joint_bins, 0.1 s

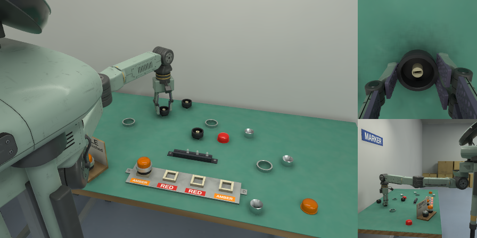R joints -35 92 89 46 89 92 122, 900 143 36, -1 0 -100, -73 68 0, 47. Torso joints 605. Base. Camera -114 -499 716, 74 41 -52, 49 -87 1

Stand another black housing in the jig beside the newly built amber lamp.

122 130 127 142 127 130 108 79 128 128 128 128
